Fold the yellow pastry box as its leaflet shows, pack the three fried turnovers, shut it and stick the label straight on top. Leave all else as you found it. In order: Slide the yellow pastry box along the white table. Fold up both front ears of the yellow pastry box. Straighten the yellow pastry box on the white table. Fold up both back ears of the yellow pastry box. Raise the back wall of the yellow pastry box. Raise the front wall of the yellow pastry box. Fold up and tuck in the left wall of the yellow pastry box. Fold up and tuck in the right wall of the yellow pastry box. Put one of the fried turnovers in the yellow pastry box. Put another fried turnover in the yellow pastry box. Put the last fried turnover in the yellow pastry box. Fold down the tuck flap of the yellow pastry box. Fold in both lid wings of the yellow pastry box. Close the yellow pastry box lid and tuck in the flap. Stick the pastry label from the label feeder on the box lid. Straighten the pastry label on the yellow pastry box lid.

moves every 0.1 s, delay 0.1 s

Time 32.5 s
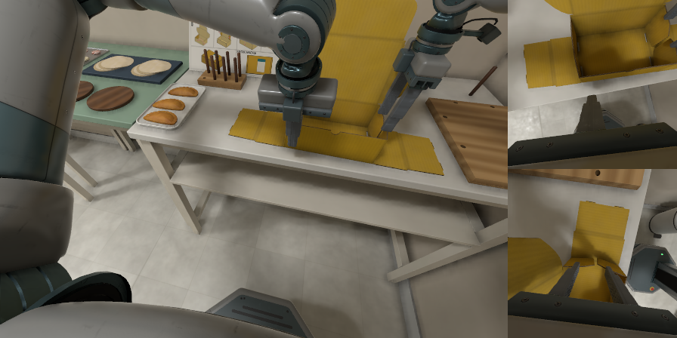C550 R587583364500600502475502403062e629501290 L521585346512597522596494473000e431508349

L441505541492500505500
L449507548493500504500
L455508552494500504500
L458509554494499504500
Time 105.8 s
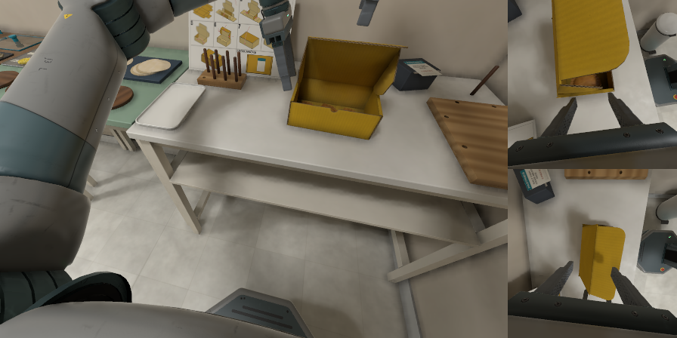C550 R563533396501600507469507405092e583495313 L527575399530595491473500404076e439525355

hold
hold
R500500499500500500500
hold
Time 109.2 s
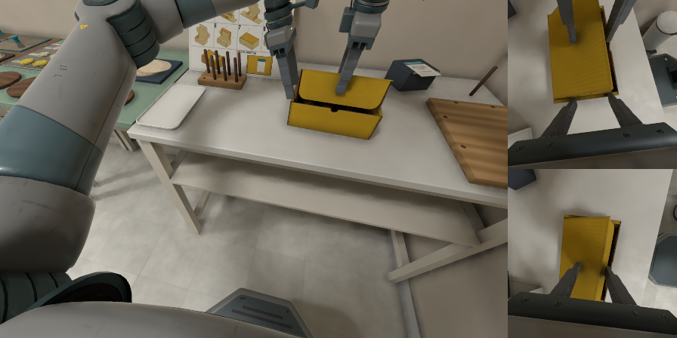C550 R560570387506598519472520406059e608503308 L531581400531595491472500404075e441529357

R498517490504500499500
R496514487494500502515
R496511486486500504500 L500507499
R497511487481500505500
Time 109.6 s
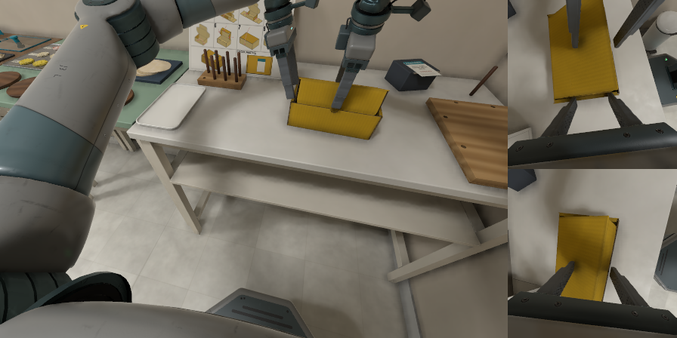C550 R559575384507597523473524407087e612503305 L531581400531595491472500404075e441529357

R497511490481500506500
R497510492483500505500
R498511495
R499512497494500502500
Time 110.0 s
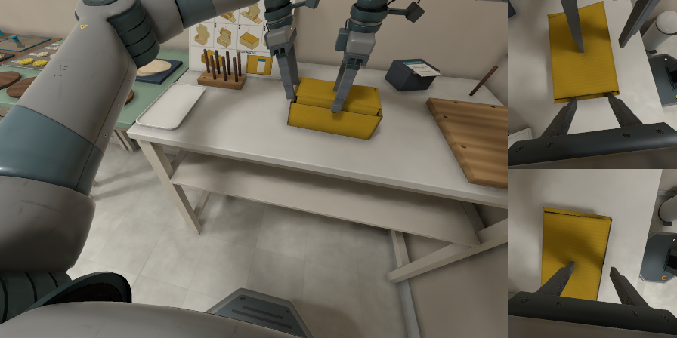C550 R558579381501600504472504404087e609508310 L531581400531595491472500404075e441529357

R499513498497500501500
R500513498
R500509499
hold
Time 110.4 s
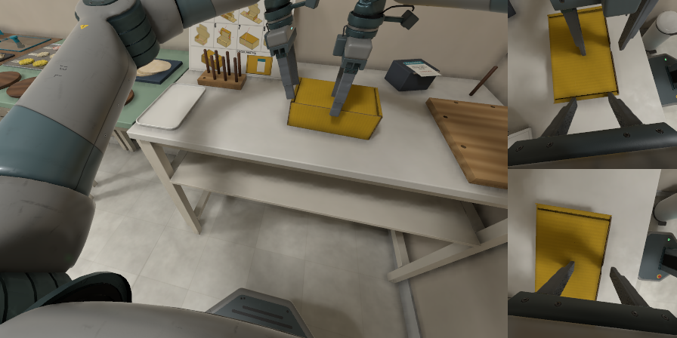C550 R558582381500600501472501404087e609511312 L531581400531595491472500404075e441529357

hold
R504489501500500500493e497494499 L493491501
R511474503503500499487e501486492 L488477502
R533470505509500497500e517483481 L488474502
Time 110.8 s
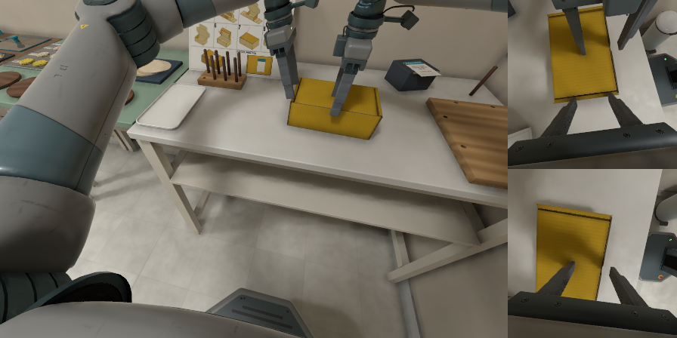C550 R558581381501600502472502404074e609510311 L530581400530595491472500404076e441529356

R555475505514500496494e536488470
R573486505518500495500 L497490497
R582493508519500495493 L503497499500497500494
R585496509520500494500 L518496503501483499500
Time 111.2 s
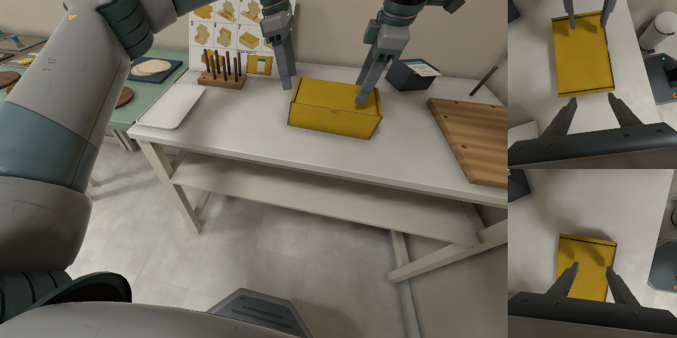C550 R577573383505598518472519406060e619505302 L527574400530595491472500404076e440525356

R585495508520500494494 L535492505502466497493e515486497
R584493507520500493500 L547487506503453496500e522479494
R584493506520500493493e543517455 L552485506503448496493e530475491
R581495509520500494500e538520458 L552485507503446495500e540475490
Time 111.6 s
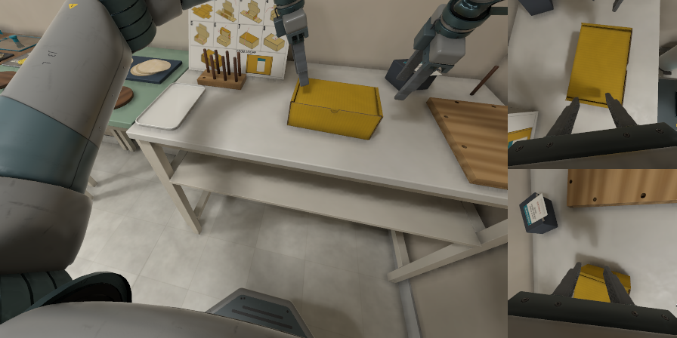C550 R605572386512591540475542413047e637509286 L539572402533594505510502401056e443521354

R576496513520499494496e534523462 L552486507503446494494e550474487
R569499521519496495500e528527471 L550486507503446494500e559476483
R562501529518492496500e522529480 L548486507503446494494e569479478
R554505539516487497500 L547486506503447495500e578486473
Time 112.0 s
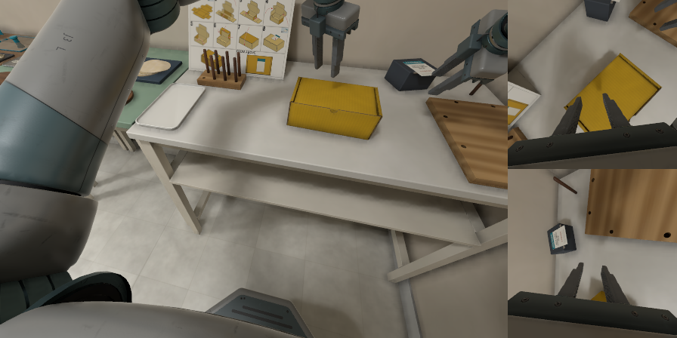C550 R630571392515579560480562424043e649516273 L556568405527592528566503425044e458512350

R547507546515483498495 L543486505503451495500e582494470
R540509552514481498500 L531490503503464496500
R536510554514481499500 L516493501502479498500
R531509553514482499500
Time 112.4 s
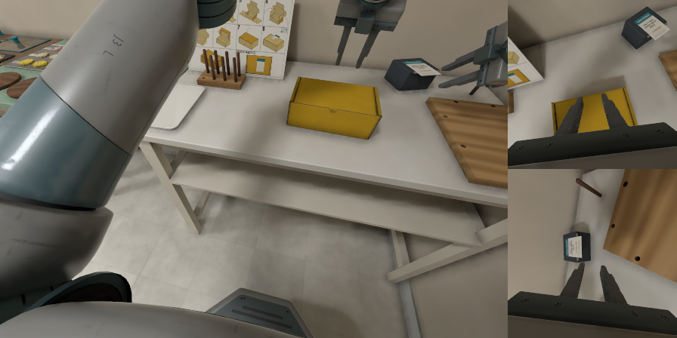C550 R646574408503568573495573432038e652526272 L569564407513590541595501468044e482508341

R527508550513484499500
R522507539511487499500
R513504525508492499497
R505502512
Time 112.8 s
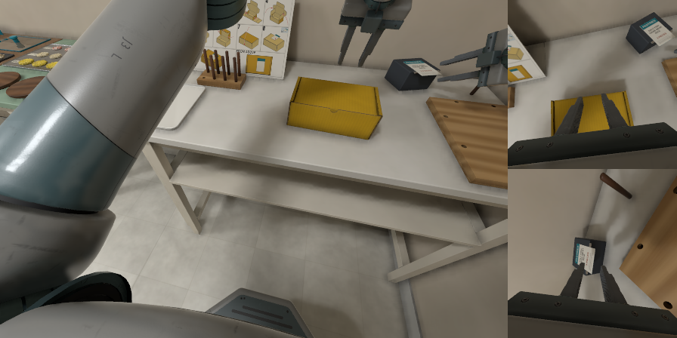C550 R656578423490558581507581442036e649539283 L570563407512590542596500472044e486508339

L499499498
R498498500501499500500
R497498500
hold
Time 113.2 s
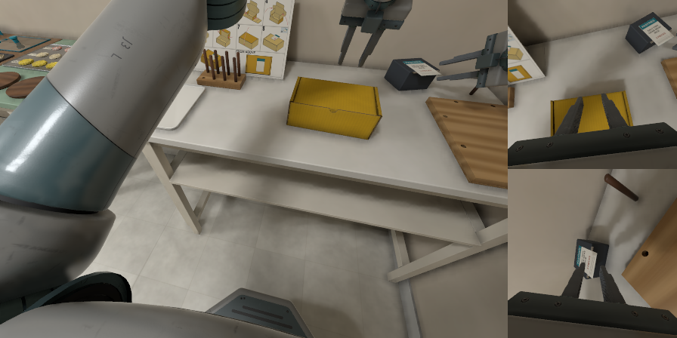C550 R657578425488556582508583445035e647543286 L570563407512590542596500472044e486508340

hold
hold
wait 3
R497497499 L497499499
R496497499
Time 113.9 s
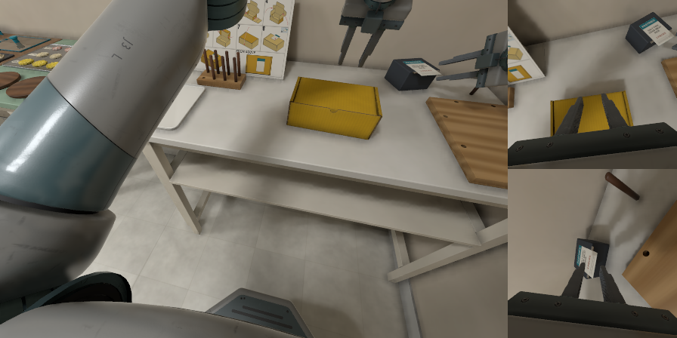C550 R656578425488556582508583445035e647543286 L570564407512590542596500472044e486508339

hold
hold
L498499499
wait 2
R497506510500501500500
R495512520500502500500
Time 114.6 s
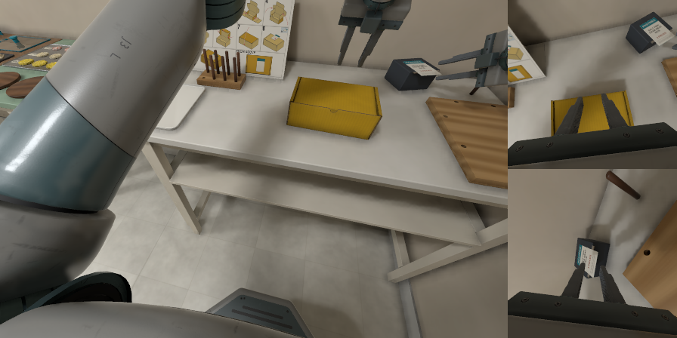C550 R656578425488556582508583445035e647543286 L570564407512590542596500472044e485508340

R494515523
R495512518500501500491
R498504510
R499498504500501500473
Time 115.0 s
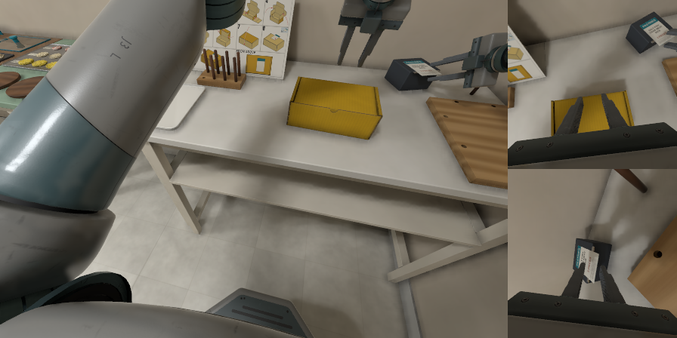C550 R655582432488556582507583445027e642546293 L570564407512590542596500472044e485508339

R498491502
R497489501
R498495499
hold
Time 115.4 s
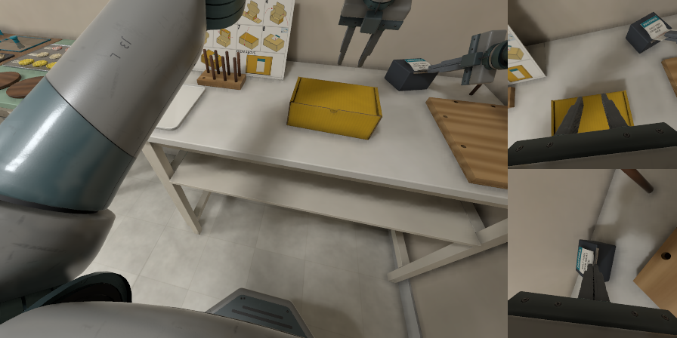C550 R655580434489555583507583445000e640545295 L570563407512590542596500472044e485508340

R498496499
hold
hold
hold
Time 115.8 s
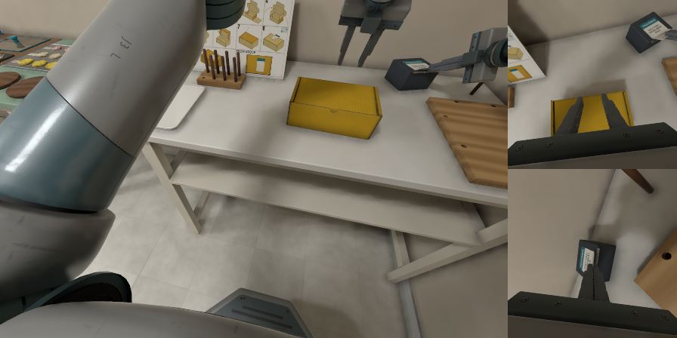C550 R655580434489556582507583445000e640545296 L570564407512590542596501472044e485508340

R498481498505500500500
R498462497510500501500
R498445497511500501500
R497439494509500501500
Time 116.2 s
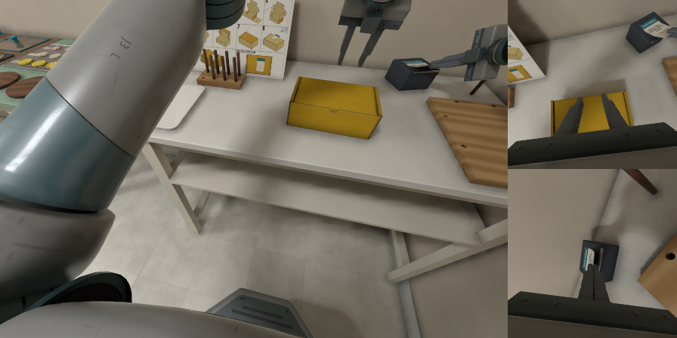C550 R654575434489552585506585448000e641544294 L570564407512590542596500472044e485508339

R489444488506501500500e509476485
R481454478504502500500e515470473
R472470466501504500500e520466461
R466484456500506500500e521467456
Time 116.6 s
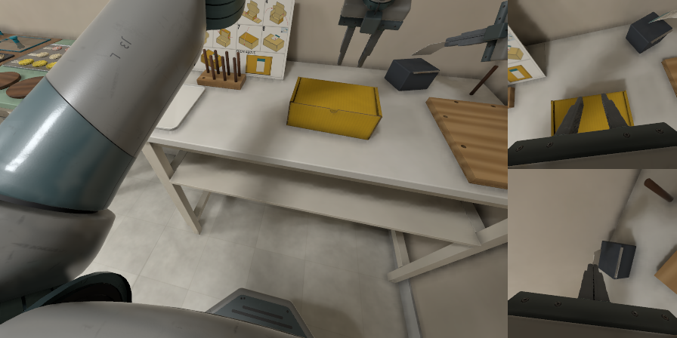C550 R652557431490545589505589456000e645536287 L570564407512590542596500472044e485508340

R460494451499507501500e519471455
R456499449499507501500e516478459
R452501450499507501500
R446502452499508500500
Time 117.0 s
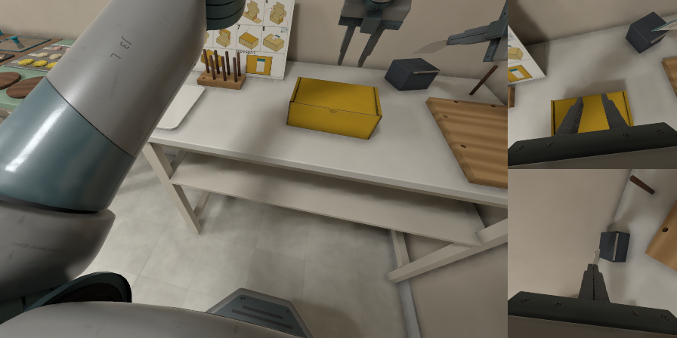C550 R641553416497545589502589455000e653525271 L570564407512590542596500472044e485508340

R439502455499509500500
R432502462500509500500
R427503468501509500500
R423504474501508500500e484491529
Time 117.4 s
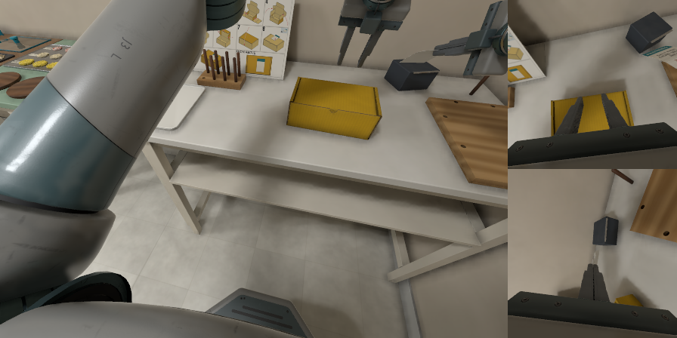C550 R622554401506545589498589455000e655523265 L570564407512590542596501472044e485508340

R421504477501508500500e477488539
R420504478501508500500e469484547
R420504478501509500500e461483554
R421505479502509500500e453482558
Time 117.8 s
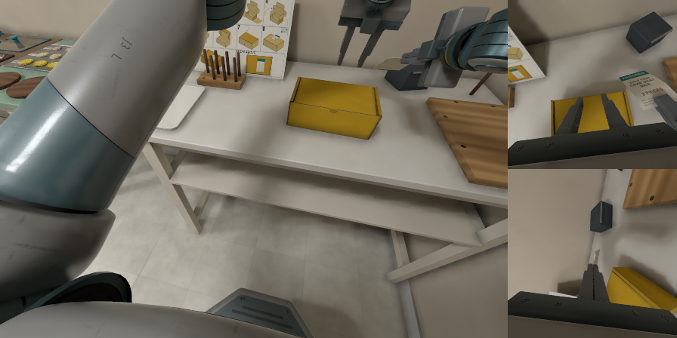C550 R596556393514544589494590456000e649520275 L570564407512590542596501472044e485508340

R424505480502508500500e446484559
R433509482501507500500e449489553
R446514486501505500500e456497544 L501499498500500499500
R468522491e473507530
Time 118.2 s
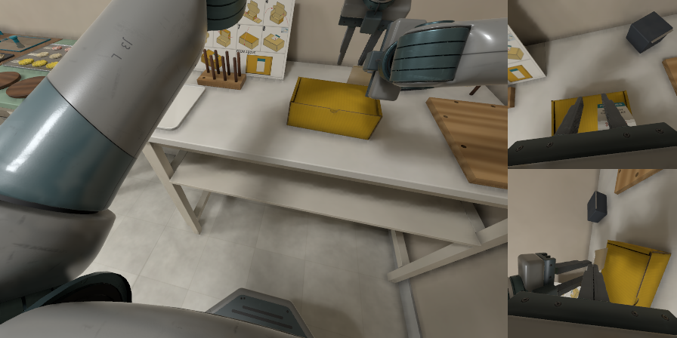C550 R572558386523542588490591459000e632513294 L570564407512590542596501472044e486508340

R483527494 L499499499
R494529495
R496530494
R497528494
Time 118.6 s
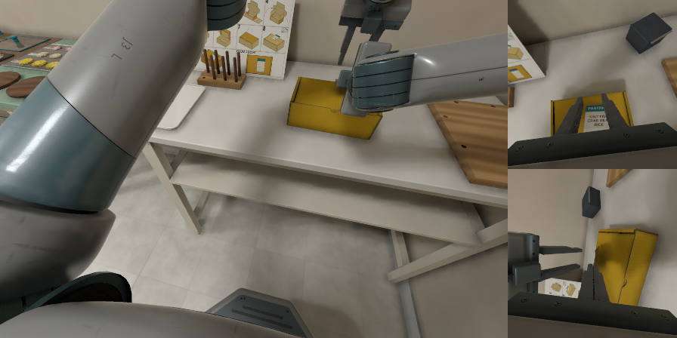C550 R564566384525542587488591460000e625516303 L570564407512590542596500472044e486508340

R497525494
R498517495
R498510497
hold
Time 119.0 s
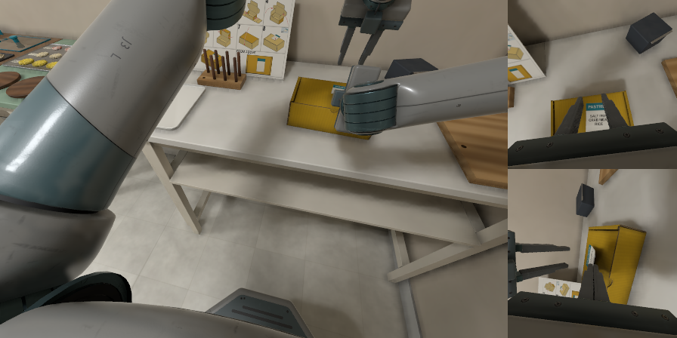C550 R563575382525542587488591460000e625522305 L570564407512590542596500472044e486508340

hold
hold
R499499499
hold
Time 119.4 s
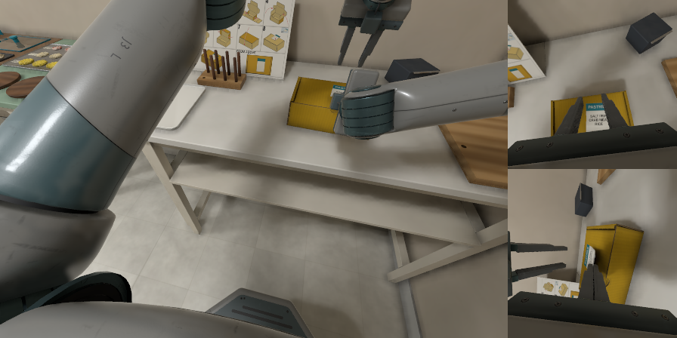C550 R563576382525542587488591460000e625523305 L570564407512590542596500472044e486508340

hold
R500500499
hold
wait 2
R499499501500496500500 L500516497500500500485
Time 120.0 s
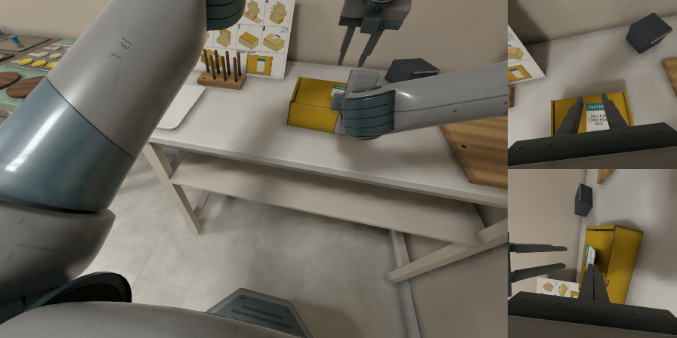C550 R563577382525542587488591460000e625523305 L570564407512590542596500472044e486508340

R498499502500493500500 L501530496
R499499502 L501531496
R499499501500496500500e507499494 L500519498
R498498500 L499507498
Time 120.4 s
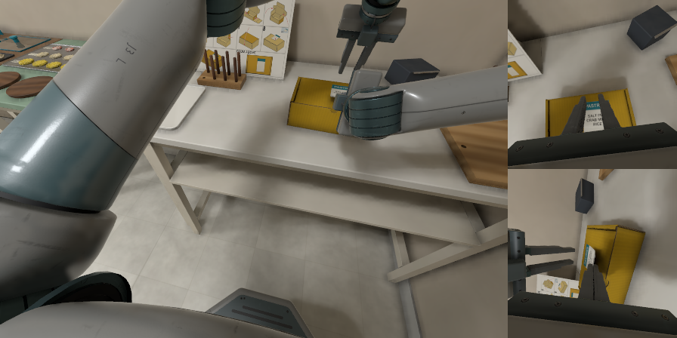C550 R563577382521542588490591459000e628524303 L571571407512590542596500472029e485511341

hold
hold
hold
hold
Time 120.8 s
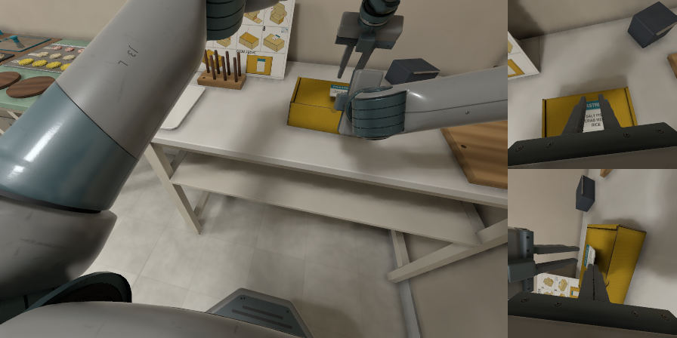C550 R563577383519542589491591459000e628523303 L571573406512590542596500472029e485512342

hold
L498509499500500500491
L498518499
L498521499e500510504
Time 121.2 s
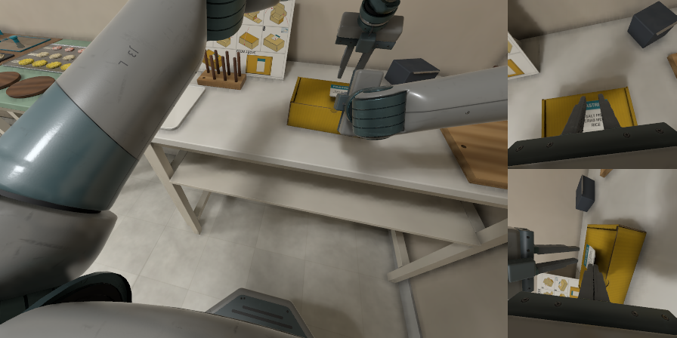C550 R563577383519542589491591459000e628523302 L571574406512590542596500472029e485512342

L499516500e501508502
L499510499
R499499499500500500513 L499507499
R499497499
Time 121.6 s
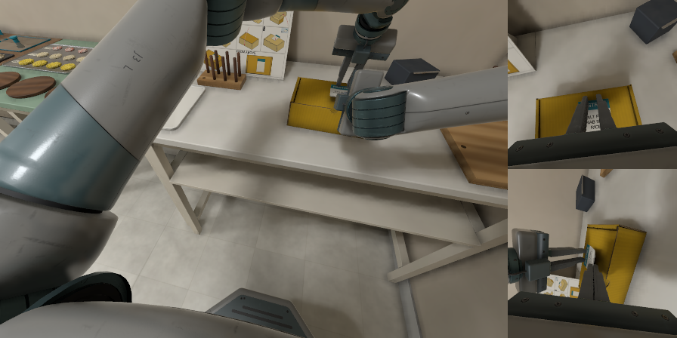C550 R563577383519542589491591459000e628523303 L571579406512590542596500472020e484514343

R498495498
R497491489
R494489478500500500495
R491499466499504500500
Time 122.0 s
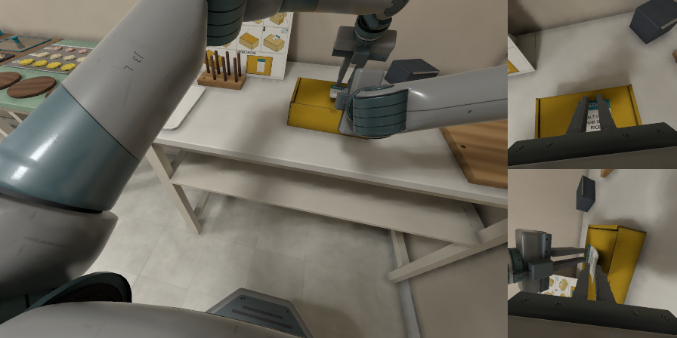C550 R563576382519542589491591459013e628523303 L571580407512590543596500472020e485514344

R490513462498507500494e482501516
R493526474498507500500
R497531489
R500525500
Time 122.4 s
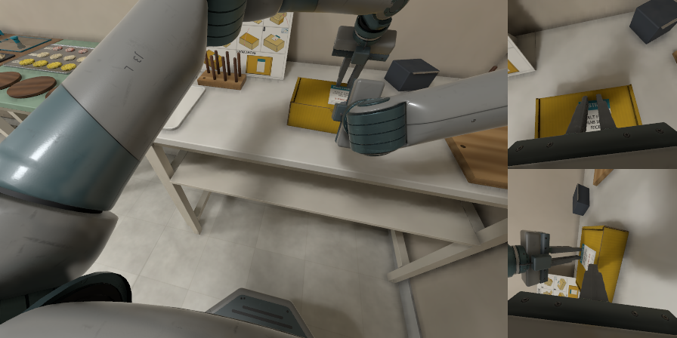C550 R560578371524543587488590458000e625522306 L571579407512590543596500472020e485514344

R501515504
R500506503
hold
hold
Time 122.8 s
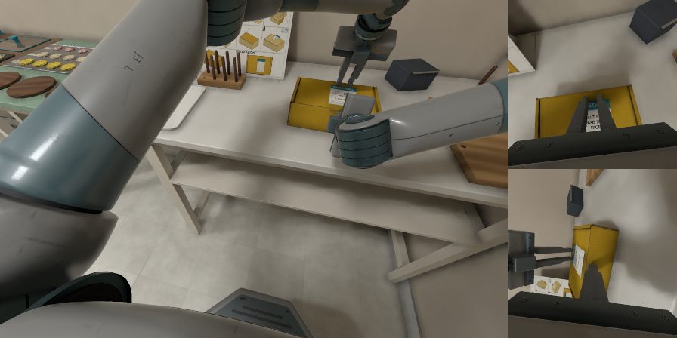C550 R561585372525544586488590458000e623527308 L571579407512590542596500472020e485514343

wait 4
R499499501
hold
hold
hold
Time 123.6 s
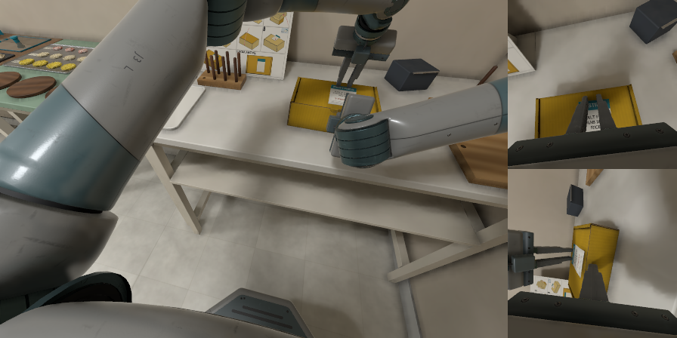C550 R561585372525544586488590458000e623527308 L571579407512590542596500472020e485514343

hold
L498505497499500500500
L497506493497500501500
L494507485494500502500
L492508476490501503500
L490510470488501504500
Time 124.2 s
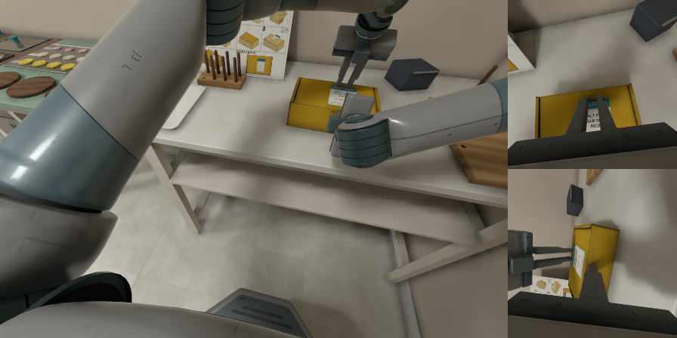C550 R561585372525544586488590458000e623527308 L570579405512591540596500472020e484514343

L490512466486501504500
L489513464485500505500
L489513463484500505500
L489512463484500505500
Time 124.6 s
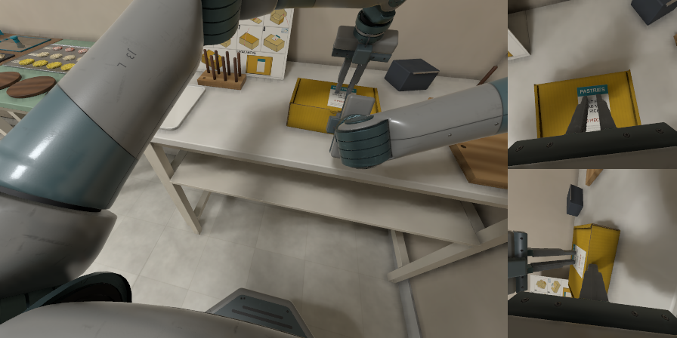C550 R560585371525544586488590458000e623527308 L567580396508596528596500472020e483514344

L490511464485500505500
L491510468486500504500
L493509473488501503500
L495508481
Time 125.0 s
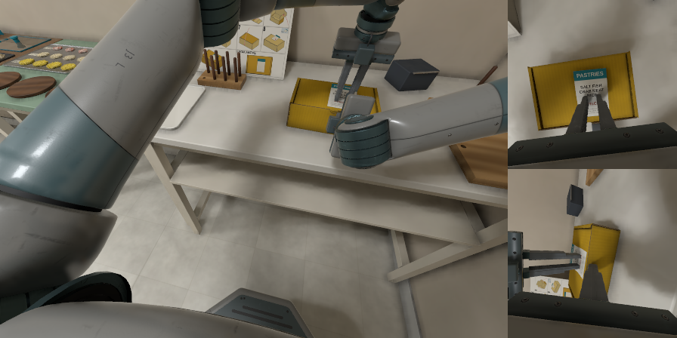C550 R561585372525544586488590458000e623527309 L564581386504599514596500472020e482515345

L497507488
L498507493497500501500
hold
hold
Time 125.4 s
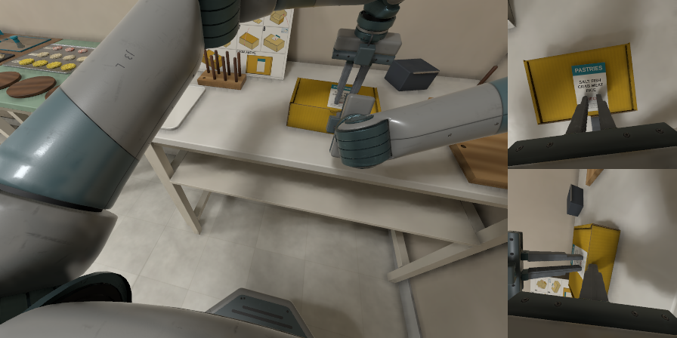C550 R561584372525544586488590458000e623527308 L564581383503599510596500472020e482515345

hold
R500500500 L497492497
R500500499 L493478499499501500518
R499500497 L479466508501504500500e485483499
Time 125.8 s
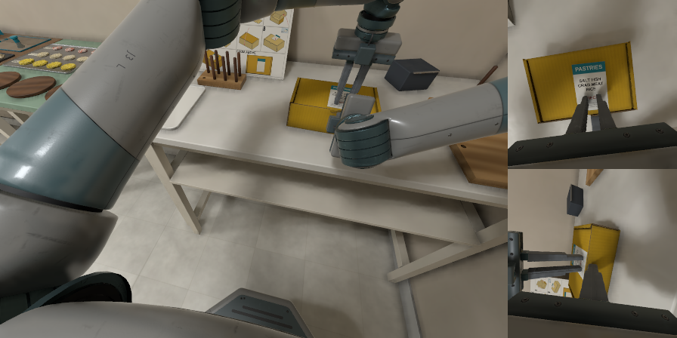C550 R561585372525544586488590458000e623527308 L563581383502600509596500472020e483515345

R499496494498500500518 L464460517503507500535e471479503
R506487488488500503500 L452462523505509500500e460480506
R517477483476501507529e533479465 L448465526505510500517e456483506
R532469480471501509500e546479449 L447466526505511500500e455485505
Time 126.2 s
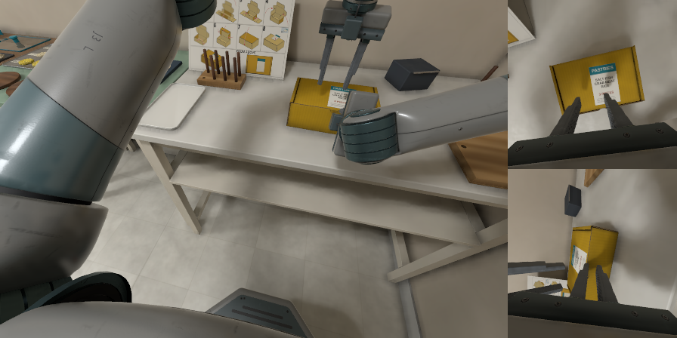C550 R562583369525550583486586452033e624525306 L552568388503599512593501464069e474509345

R545464481471500509524 L447465526505511500517e456486504
R554461484474499509500 L447466527505511500500e457489503
R559460486476499508525 L449468526505510500500e461490501
R560460487477499508500 L461476519504507501500e473494500
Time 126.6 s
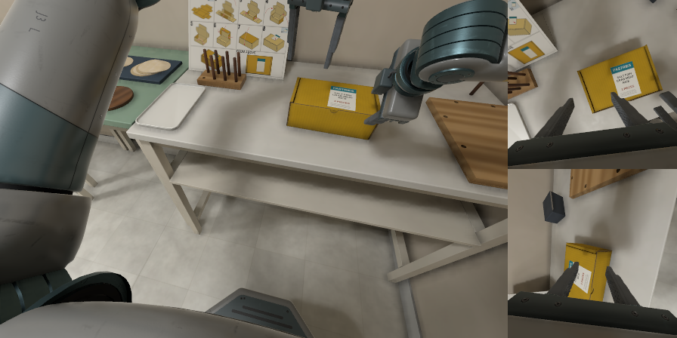C550 R577571364519576562479564427080e639518289 L535557398506598518588503453089e458503346

R559462488478500507500 L476486511
R544471490484500505500 L490494504501502501500
R526483493491500503500
R510493497496500501500 L498499500
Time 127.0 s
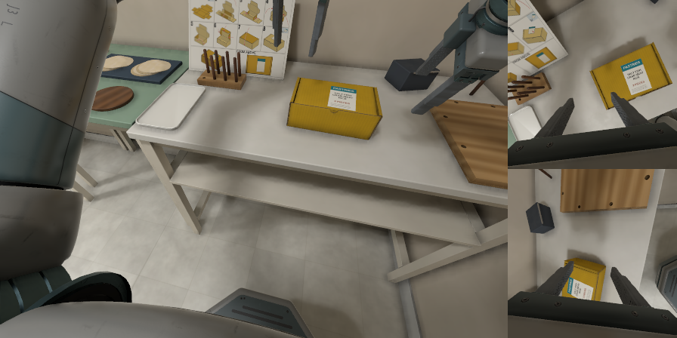C550 R596560361512590543475544414090e647515275 L527552402506598520585505448089e450501346

hold
R499498499
hold
hold
